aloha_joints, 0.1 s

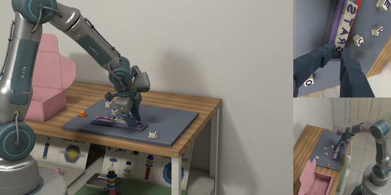R joints 45 11 127 39 22 24, 420 -311 49, 44 -11 -89, 87 -20 46, 19. Torso joints 68. Base. Camera -1210 -671 739, 92 18 -34, 18 -98 -2
[0.792, 0.196, 2.219, 0.676, 0.390, 0.423, 0.21, 0.068, 0.000, 0.000, 0.000]

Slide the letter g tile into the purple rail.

[0.782, 0.197, 2.219, 0.654, 0.393, 0.453, 0.27, 0.068, 0.000, 0.000, 0.000]
